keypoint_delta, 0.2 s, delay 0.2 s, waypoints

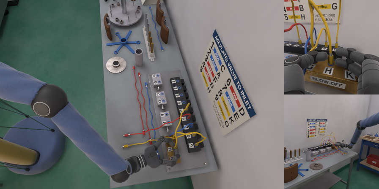R 164 969 197, 93 8 37, 36 4 -93, 19, tips 0 -21 159, 15 19 160, -15 21 160. Base. Camera 1041, -1 88 47, 100 1 0

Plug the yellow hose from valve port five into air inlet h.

R501495500504497491497494510t500505500i500496500m500495500 B500500500
